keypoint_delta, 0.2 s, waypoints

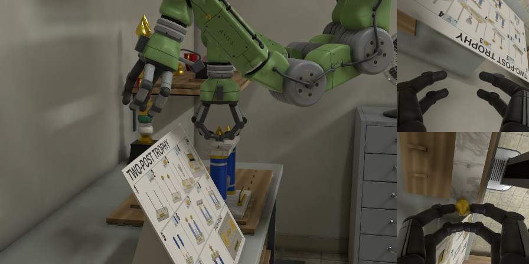R 50 298 1409, 0 100 0, 100 0 -2, 21, tips 19 -18 131, 18 19 130, -18 6 130, -18 -6 130. L -116 187 1164, -38 92 -12, 31 1 -95, 54, tips 18 35 134, 18 -35 134, -18 -34 134, -18 35 134. Base. Camera 1270, 0 19 98, 100 0 0

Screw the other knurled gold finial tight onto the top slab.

R501505501512499498482500498t500509496i500486494m500489493r500511493 L500500500501500495498500504t500500500i500500500m500500500r500500500 B500500500
